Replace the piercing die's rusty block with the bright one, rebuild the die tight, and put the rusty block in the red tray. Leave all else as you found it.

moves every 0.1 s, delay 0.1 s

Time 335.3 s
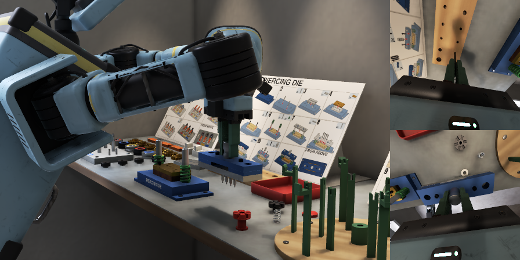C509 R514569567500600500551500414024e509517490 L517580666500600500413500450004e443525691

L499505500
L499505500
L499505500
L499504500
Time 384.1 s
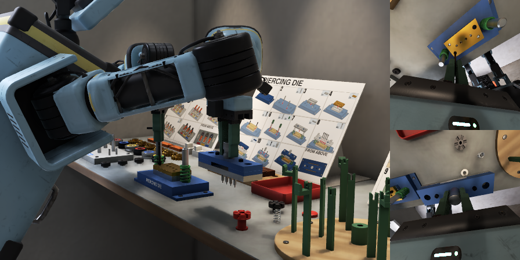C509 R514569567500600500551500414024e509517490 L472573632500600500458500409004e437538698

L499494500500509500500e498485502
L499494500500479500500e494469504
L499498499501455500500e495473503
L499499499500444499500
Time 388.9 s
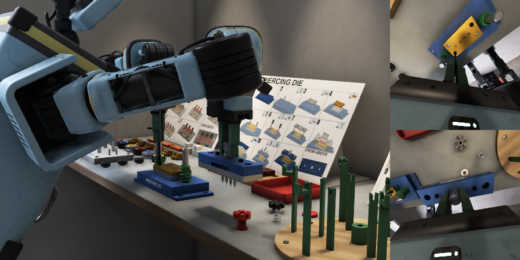C509 R514569567500600500551500414024e509517490 L472573632500600500448500414004e435530699

L499494500500508500500
L499494500501478499500e499490500
L499498499501455500500e499489500
L499500499500445500500
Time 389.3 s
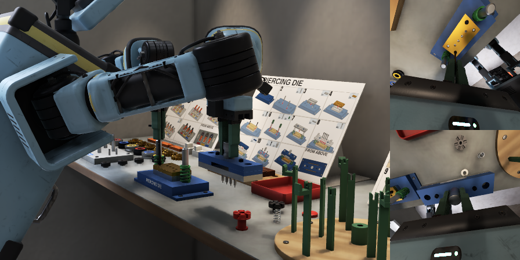C509 R514569567500600500551500414024e509517490 L472571632500600500452500412004e435530699

L499500499499443500500
L499499499499442500500
L499499499500442500500e499491500
L499499499500442500500
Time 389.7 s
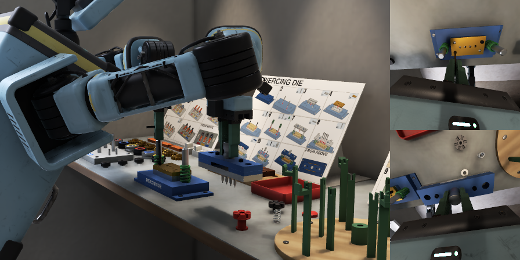C509 R514569567500600500551500414024e509517490 L472571632500600500534500406004e435527699

L500499499500443500500
L500500499500443500500e498490500
L500500500500442500500
L500499500500442499500
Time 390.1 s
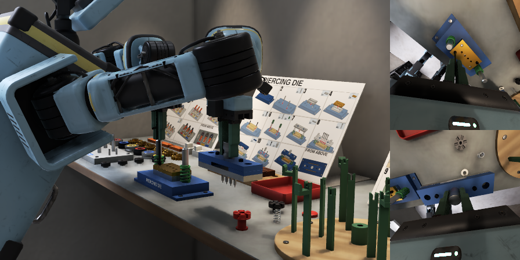C509 R514569567500600500551500414024e509517490 L472571631500600500593500463004e435523699

L500499500500442500500
L500500500500442500500e498490499
L500500500500442500500
L500499500500443499500
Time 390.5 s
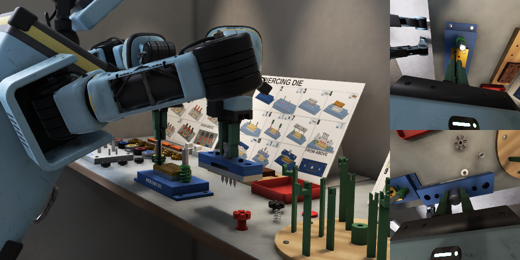C509 R514569567500600500551500414024e509517490 L473571631500600500588500547004e434520698

L500499501500442499500e497489499
L499499501500442500500
L499499501500442500500
L499500501500443500500e496488499
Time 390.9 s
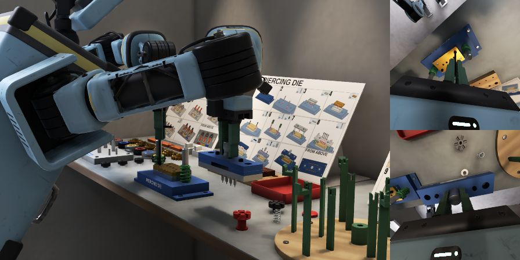C509 R514569567500600500551500414024e509517490 L473571631500600500522500597004e433515698

L499500501500446500500
L499503501500466500500
L499506500500487500500
L499505500
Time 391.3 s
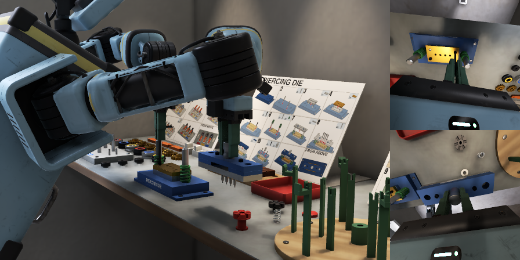C509 R514569567500600500551500414024e509517490 L473572632500600500462500592004e432512697

hold
L499501500
hold
L499501500500504500500
L499501500500524500500
L499501499500546500500
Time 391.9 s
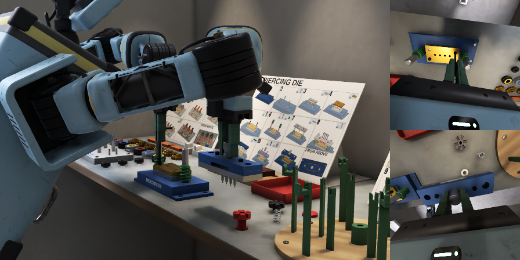C509 R514569567500600500551500414024e509517490 L473573632500600500463500593004e432512697

L499501499500556500500e502509502
L499501499500558500500
L499501499499559500500
L499501500499559500500e502510501
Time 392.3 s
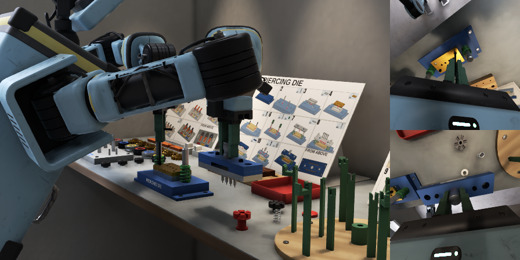C509 R514569567500600500551500414024e509517490 L473573631500600500535500594004e433516698

L498501500500559500500
L498501500500558500500
L498500500500559500500e502510501
L498500500500558500500
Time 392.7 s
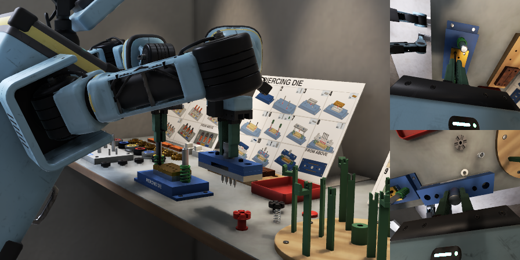C509 R514569567500600500551500414024e509517490 L473573631500600500594500534004e434520698

L498500500500558500500e501506501
L498500501500558500500
L498500501500558500500
L498500501500558500500
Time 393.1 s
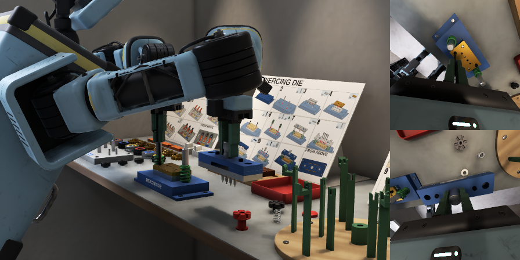C509 R514569567500600500551500414024e509516490 L472573631500600500587500451004e434523699

L499500501500558500500e502507499
L499500501500558500500
L499500501500558500500
L499500501500558500500e501506500
